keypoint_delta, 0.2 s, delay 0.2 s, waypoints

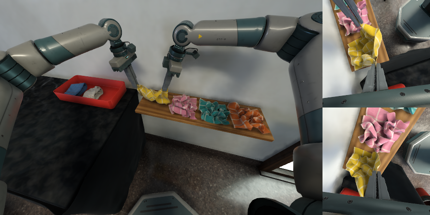R 18 365 492, -24 97 6, 5 7 -100, 3. L -140 366 525, 21 98 3, -42 12 -90, 3. Base. Head -6 46. Camera 524, 0 72 69, 100 0 0

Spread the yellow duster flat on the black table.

R518400491505499513503501523 L480401460507498523493498517 B500500499 E496500
